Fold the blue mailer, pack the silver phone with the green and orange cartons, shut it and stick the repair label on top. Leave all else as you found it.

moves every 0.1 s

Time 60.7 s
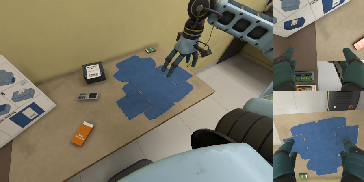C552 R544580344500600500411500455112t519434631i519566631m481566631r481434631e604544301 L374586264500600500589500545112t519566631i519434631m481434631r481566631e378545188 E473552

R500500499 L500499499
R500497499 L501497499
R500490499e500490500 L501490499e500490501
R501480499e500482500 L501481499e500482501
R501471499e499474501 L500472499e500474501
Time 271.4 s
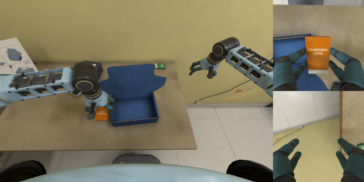C556 R594625366507596527403500525092t519446631i519554631m481554631r481447631e610566277 L463619306499600500400499496047t519531630i519467631m481468631r481531631e391562283 E500556

L573513524
L564528521
L544547514501499498500
L524558507
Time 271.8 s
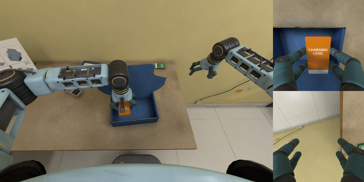C556 R594626366507596527403500525092t519446631i519554631m481554631r481447631e609566277 L485627313499600499401499489047t519531630i519467631m481468631r481531631e411568295 E500556

L508555502
L500543499501500499500
L498530499
L499522499t500490498i500518496m500519495r500482496
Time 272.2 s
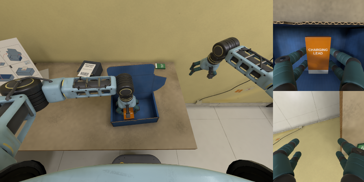C556 R594625366507596527403500525092t519446631i519554631m481554631r481447631e610566277 L487643314499600500401499489047t519531630i519467631m481468631r481531631e414575294 E500556

L499514499t500497500i500506499m500507499r500494499
Lt500501500i500499500m500499500r500501500
L499502499t500503500i500497500m500497500r500503500
Lt500504500i500495500m500495500r500504500
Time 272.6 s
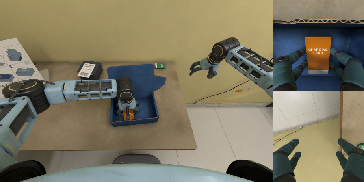C556 R594626366507596527403500525092t519446631i519554631m481554631r481447631e610566277 L487646314500600500401500489052t519533630i519465631m481466631r481534631e414577294 E500556

Lt500507500i500494500m500494500r500507500
hold
Lt500503500i500498500m500497500r500504500
Lm500499500r500501500
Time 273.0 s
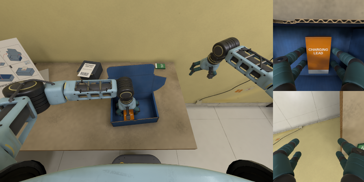C556 R594626366507596527403500525092t519446631i519554631m481554631r481447631e610566277 L487646314500600500401500489063t519539631i519460631m481460631r481540631e414577294 E500556

hold
L499497499t500502500i500498500m500498500r500502500
L499487499
L499473499e496487504
L499455499e495479506
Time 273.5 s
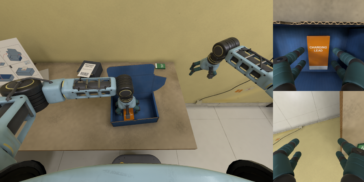C556 R594626366507596527403500525092t519446631i519554631m481554631r481447631e610566277 L487641314500600500401500489066t519541631i519459631m481459631r481541631e414575294 E500556

L496443499e492474506
L483439496
L466445493
L447463490499495500500
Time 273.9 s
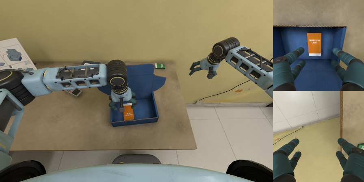C556 R594626366507596527403500525092t519446631i519554631m481554631r481447631e609566277 L481622313500600501401501489066t519541631i519458631m481459631r481541631e408567294 E500556

L433480488499490500500
L425493487499482500500
L423498488499475501500
L422501491499471501500
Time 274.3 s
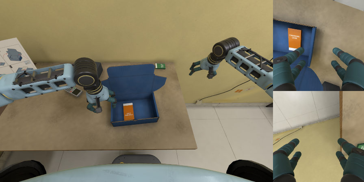C556 R594625366507596527403500525092t519446631i519554631m481554631r481447631e610566277 L457619309501600501405501469066t519541631i519458631m481459631r481541631e389563281 E500556

L424502497499469501500
L430504514499469501500
L438507533500469501500
L448509550500472501500e499496499
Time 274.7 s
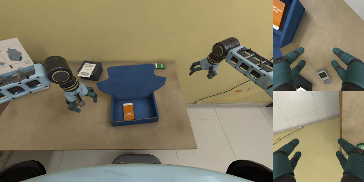C556 R594625366507596527403500525092t519446631i519554631m481554631r481447631e610566277 L435621315501600500422501438066t519541631i519458631m481459631r481541631e378559265 E500556

L457510556500477501500
L472507543500485501500
L485504523
L495501507
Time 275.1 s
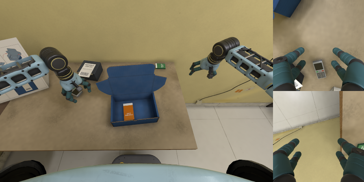C556 R594625366507596527403500525092t519446631i519554631m481554631r481447631e610566276 L426623328500600499433500426066t519541631i519458631m481459631r481541631e379559268 E500556

hold
hold
hold
B503501504
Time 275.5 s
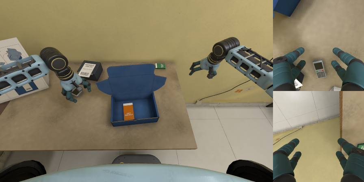C556 R594625366507596527403500525092t519446631i519554631m481554631r481447631e610566277 L426623328500600500433500425066t519541631i519458631m481459631r481541631e379559268 E500556

B510506518
B520512537
B528518552
B532521560
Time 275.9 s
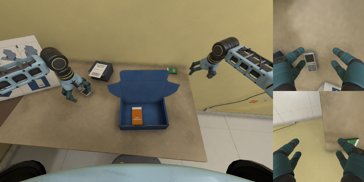C556 R593626366507596527403500525092t519446631i519554631m481554631r481447631e611566273 L425623329500600500433500425066t519541631i519458631m481459631r481541631e381559270 E500556

B532521559
B527517550
B518511534
B507505515
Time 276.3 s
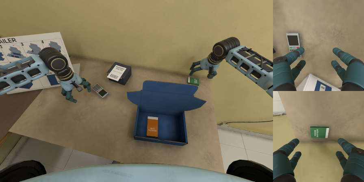C556 R594625365508596527403501525092t519446631i519554631m481554631r481447631e612566274 L426624327500600500433500425066t519541631i519458631m481459631r481541631e381559267 E500556

hold
hold
hold
hold
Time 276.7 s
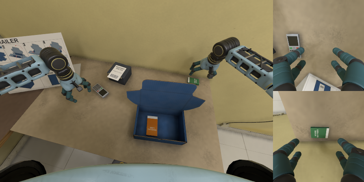C556 R594625366507596527403500525092t519446631i519554631m481554631r481447631e610566277 L426623328500600500433500425066t519541631i519458631m481459631r481541631e379559268 E500556

hold
hold
hold
hold
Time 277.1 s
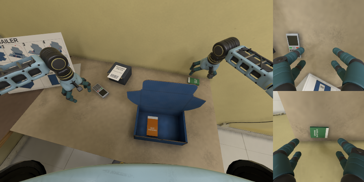C556 R594625366507596527403500525092t519446631i519554631m481554631r481447631e610566277 L426623328500600500433500425066t519541631i519458631m481459631r481541631e379559268 E500556

hold
hold
R500507501498501501500t500501500i500498500m500498500r500502500 L510507513
R500514502496501501500t500505501i500492501m500492501r500508501 L521515526
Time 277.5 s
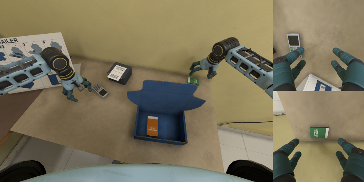C556 R594626366507596526403500525091t519446631i519553631m481553631r481447631e610566277 L427624330500600500433500425066t519541631i519458631m481459631r481541631e380559269 E500556

R500520504494502502500t500501500i500499500m500499500r500501500 L529522537
R499522505493502502500t500501500 L533524541500501500500
R499522504493502502500 L533524542
R499520503493501502500i500501500 L531522539
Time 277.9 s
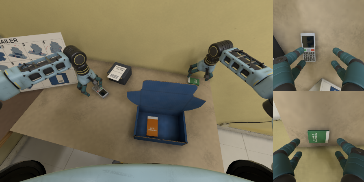C556 R594634367505598518404500527088t519448631i519552631m481552631r481448631e605569281 L438632344500600498433499426066t519541631i519458631m481459631r481541631e391564282 E500556

R500514501 L522516527
L513508514
hold
R499499498
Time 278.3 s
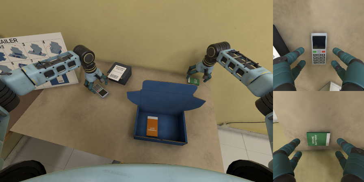C556 R594637368504599515404500527088t519448631i519552631m481552631r481448631e601570284 L442635349500600499433499426066t519541631i519458631m481459631r481541631e398567288 E500556

hold
L499500499501500500500
hold
hold
hold
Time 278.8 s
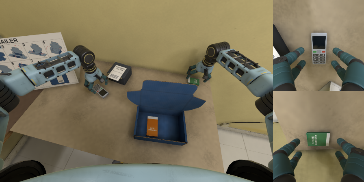C556 R593637368504599515404500527088t519448631i519552631m481552631r481448631e601570284 L442635349500600500433500426066t519541631i519458631m481459631r481541631e398567287 E500556

hold
hold
L499499499
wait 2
R500506499498501500500t500502500i500497500m500497500r500504500 L499508499500499500500t500497500i500504500m500504500r500496500
R500513499496501501500t500507501i500489501m500488501r500512501 L499516498t500491500i500513499m500512499r500488499
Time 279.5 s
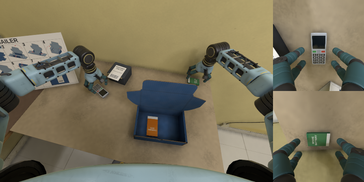C556 R594638368504599514404500528085t519449631i519551631m481551631r481450631e601570284 L442637349500600500433500426064t519540631i519460631m481460631r481540631e398567288 E500556

R500518500494500502500t500503500i500496500m500495500r500505500 L499522498t500496500i500505500m500505500r500495500
R499517500495500502500t500499500i500501500m500501500r500498500 L499521498500499500500t500490499i500514498m500514498r500486498
R499514499 L499517499t500502500i500496500m500497500r500503500
R499512498499500500500 L499515498t500503501
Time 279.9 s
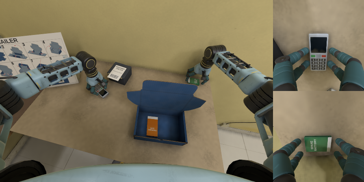C556 R594643368502600509404499528083t519450631i519549632m481549631r481451631e596572288 L442643349500600500434500425049t519534630i519468630m481468630r481532630e399570287 E500556

R500510498r500498500 L500512498i500493501
R500509499 L500510499
L500507499
hold
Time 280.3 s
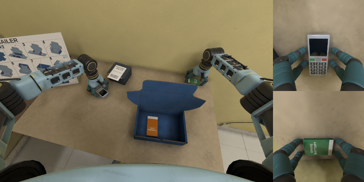C556 R594646368502600508404500528084t519450631i519550632m481550631r481450631e594573288 L442647349500600500434500425058t519537631i519463631m481463631r481537631e400572287 E500556

R499500498
Rt500505500i500496500m500495500r500505500 Lt500494499i500506500m500506500r500494500
Rt500511500i500490500m500489500r500511500 Lt500488499i500512500m500512500r500488500
Ri500490500m500489500r500511500 Lt500488500i500512500m500512500r500488500
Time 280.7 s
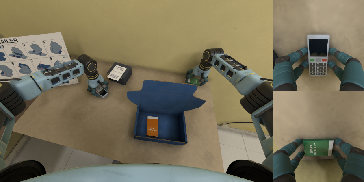C556 R594646368502600509404500528072t519456631i519545632m481544631r481456631e594574288 L442647349500600500434500425045t519530631i519469631m481469631r481531631e400572287 E500556

R500499499t500510500i500490500m500490500r500510500 Lt500499500i500503500m500503500r500497500
Rt500504500m500492500r500508500 Lt500495499i500511498m500511498r500490498
Rt500510499i500483498m500482498r500517498 Lt500489496i500521494m500521494r500481494
Rt500516498i500474496m500473496r500526496 Lt500485496i500525493m500524493r500476493
Li500523493
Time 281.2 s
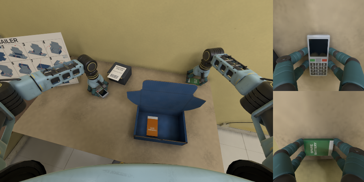C556 R594646368502600509404500528067t519459631i519542631m481541631r481459631e594573288 L442647349500600500434500425042t519529630i519470631m481471631r481529631e400572287 E500556

hold
hold
L500499499m500523493e501496502
R500496499 L500495499
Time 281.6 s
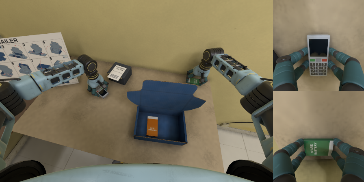C556 R594646368502600509404500528066t519459631i519542631m481541631r481459631e594573288 L442647349500600500434500425042t519529630i519470631m481471631r481529631e400572287 E500556

R499491498 L500491500
R499483497 L500483500
R499476494 L500476499
R498467491501500500500 L500464495
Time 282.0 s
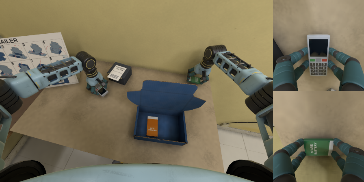C556 R593641367502600509404500528066t519459631i519542631m481541631r481459631e597572287 L442642348500600500434500425042t519529630i519470631m481471631r481529631e399569287 E500556

R497460487502500499500 L500455491
R496456484 L500452481
R496455481502500499500e524483482 L501455470
R495456479502500500500e522482483 L501460460
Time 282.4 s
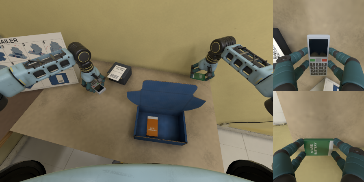C556 R592627362504599512404500528066t519459631i519542631m481541631r481459631e605568281 L442627342500600501434500425042t519529630i519470631m481471631r481529631e393564284 E500556

R495458479502500500500 L501465458
R496470484501500500500 L500476468
hold
hold
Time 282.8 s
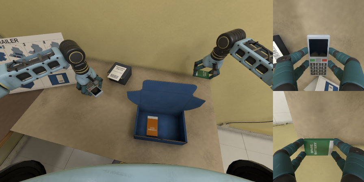C556 R591618358504599514404500528066t519459631i519542631m481541631r481459631e610564277 L442619333500600501434500425042t519529630i519470631m481471631r481529631e388561280 E500556

hold
hold
L500499498
hold
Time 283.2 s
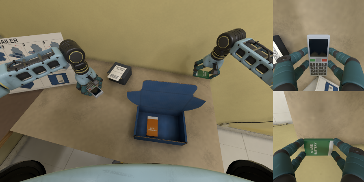C556 R591618358504599513404500528066t519459631i519542631m481541631r481459631e610563277 L442619333500600500434500425042t519529630i519470631m481471631r481529631e387561279 E500556

hold
R500499499
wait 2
R499499498 B497499498
B486495493
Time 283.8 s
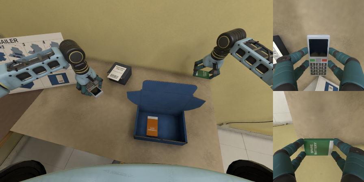C556 R591618358504599513404500528066t519459631i519542631m481541631r481459631e611563276 L442619333500600500434500425042t519529630i519470631m481471631r481529631e388561279 E500556

B472490487
R502497495 B458485481
B449481476
B444480473
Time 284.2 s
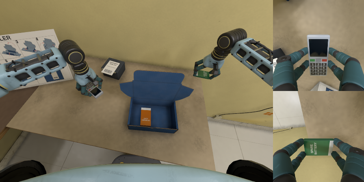C556 R591618357504599513404500528066t519459631i519542631m481541631r481459631e611563275 L442619332500600500434500425042t519529630i519470631m481471631r481529631e387561278 E500556

B444480473
B449482475
B459485480
B472490486
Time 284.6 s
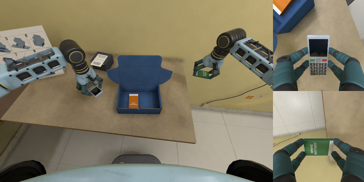C556 R591618359504599513404500528066t519459631i519542631m481541631r481459631e610564278 L442619334499600500434500425042t519529630i519470631m481471631r481529631e387561281 E500556

B486495493
hold
hold
hold
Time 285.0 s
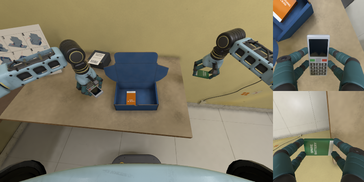C556 R591618358504599513404500528066t519459631i519542631m481541631r481459631e610564277 L442620333500600500434500425042t519529630i519470631m481471631r481529631e388561279 E500556

hold
hold
hold
hold
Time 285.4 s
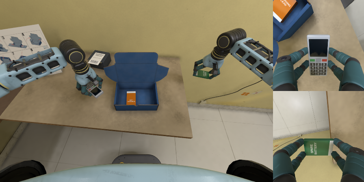C556 R591618358504599513404500528066t519459631i519542631m481541631r481459631e610563277 L442619333500600500434500425042t519529630i519470631m481471631r481529631e387561280 E500556

hold
L505475494500501500500
L514454486500504500500
L531452474500512500500
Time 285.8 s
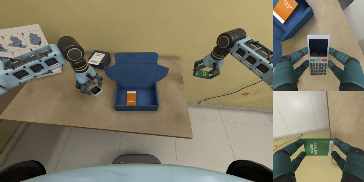C556 R591618358504599513404500528066t519459631i519542631m481541631r481459631e611563277 L444613331500600500433500426042t519529630i519470631m481471631r481529631e387559279 E500556

L549469466500520500500
L565487474500526500500
L575495489500528500500e547500541
L580498506499529500500
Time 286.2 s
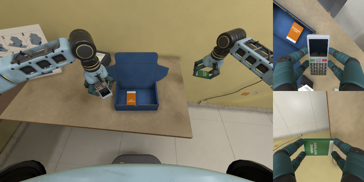C556 R591618358504599513404500528066t519459631i519542631m481541631r481459631e610563277 L462606324500600501417500445042t519529630i519470631m481471631r481529631e395558288 E500556

L581499515499529500500
L581499520500529500500
L579501520501529499500
L574512520501529499500
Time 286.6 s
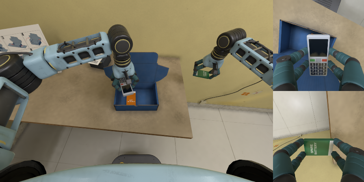C556 R591618358504599513404500528066t519459631i519542631m481541631r481459631e610563277 L489606330499600499403499475042t519529630i519470631m481471631r481529631e419558300 E500556

R497499497 L565527517501527499500
R485498489500498500500 L545549512501519499500e547517503
R471498479499496500500 L525565506e529524498
R460497472499493500500 L509574502
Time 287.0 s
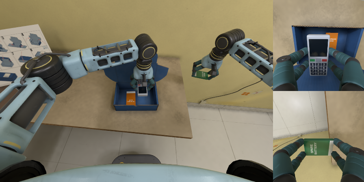C556 R587618355504599513404500526066t519459631i519542631m481541631r481459631e610563275 L506619335499600499400499499042t519529630i519470631m481471631r481529631e436562303 E500556

R455497468498490500500 L501573500
R454498468498488501500 L499561499
R455499468497487501500 L499546499
R455499468497487501500 L499532499
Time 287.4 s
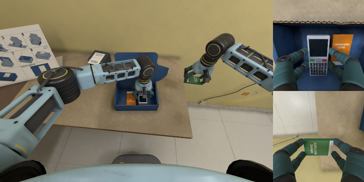C556 R573618345502599512401501515066t519459631i519542631m481541631r481459631e612564274 L507640335499600499400499500042t519529630i519470631m481471631r481529631e440571301 E500556

R455498468497487501500 L498523498t500490498i500517495m500518495r500483495
R454497468497489501500 L498513499t500497500i500506499m500506499r500494499
R456498470498492501500 Lt500501500i500499500m500499500r500501500
R469498478498495500500 L499501499t500503500i500497500m500497500r500503500
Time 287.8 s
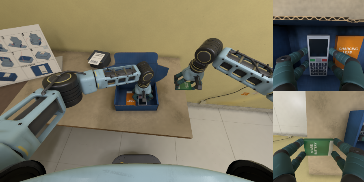C556 R559617335500600510400500502066t519459631i519542631m481541631r481459631e611565275 L507646335500600500400500499044t519530631i519469631m481470631r481530631e441574300 E500556

R483499488 Lt500505500i500495500m500495500r500505500
R494499495
hold
hold
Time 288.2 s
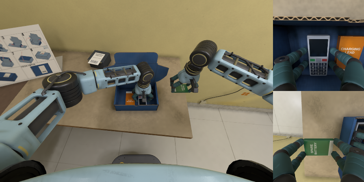C556 R554617333500600508400500500066t519459631i519542631m481541631r481459631e610566276 L507646335500600500400500499053t519534631i519465631m481465631r481534631e441574300 E500556

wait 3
R498499499
R498499500
hold
hold
